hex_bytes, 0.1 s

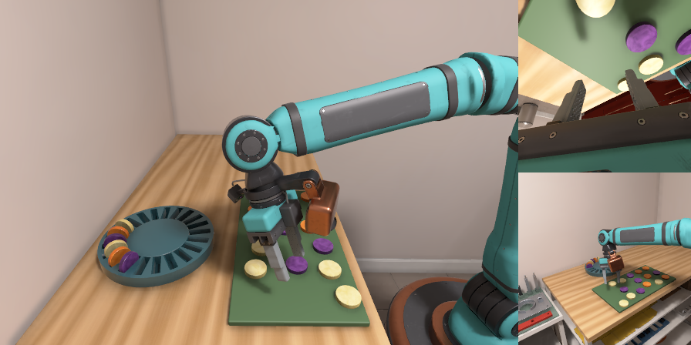R 59 371 389, 33 92 -19, 49 1 87, 58. Base. Camera 455, 1 45 89, 100 -1 0

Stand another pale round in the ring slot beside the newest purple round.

74F85F8B382C72A81B79E800800800
